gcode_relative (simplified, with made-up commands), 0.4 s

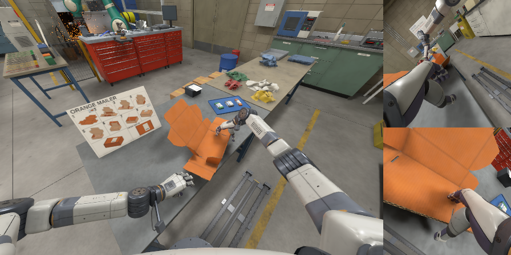R 670 -247 826, -12 -9 -99, 60 79 -14, 96, tips 15 -9 123, 21 106 124, 4 106 125, -13 107 122, -28 105 102. L 348 14 842, 22 -34 -91, -49 77 -41, 47, tips 15 -16 124, 21 -78 125, 4 -78 125, -12 -78 122, -28 -80 109. Base. Head -2 45. Camera 129 -3 1459, 71 -3 -70, -4 -100 0

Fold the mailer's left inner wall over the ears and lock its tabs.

T2 G91 G1 X24.3 Y-18.5 Z1.2 A-1.9 B-1.2 C2.5 S47.1
